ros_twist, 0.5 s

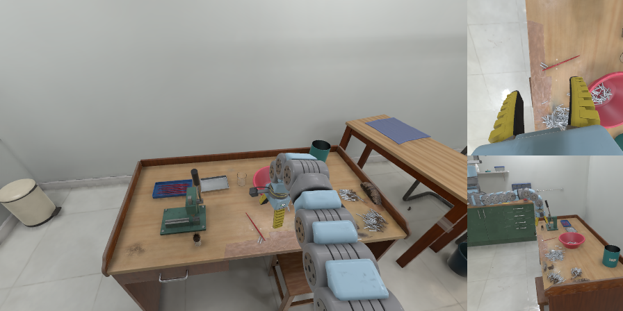R 746 -202 985, 6 9 -99, 97 24 8, 81. Base. Camera 305 -11 1628, 78 -10 -62, -13 -99 0

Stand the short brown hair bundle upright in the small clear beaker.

twist: {linear: {x: 0.005, y: 0.109, z: -0.041}, angular: {x: 0.11, y: -0.05, z: -0.65}}
gripper: {position: 0.076}
cmd_vel: {linear: {x: 0.000, y: 0.000}, angular: {z: 0.000}}
